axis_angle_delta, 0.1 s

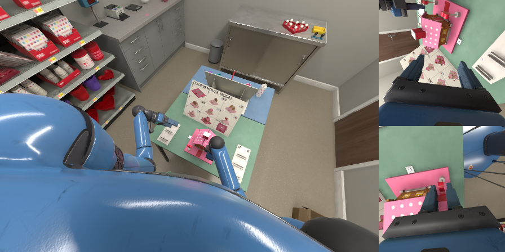R 354 -37 95, -1 -1 -100, -99 17 0, 24. L 449 252 193, 22 -77 -60, 10 63 -77, 80. Base. Camera 93 21 913, 46 15 -87, 31 -95 0

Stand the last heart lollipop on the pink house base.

right position: 0.0 -0.8 2.8
base: 0.0 0.0 0.0
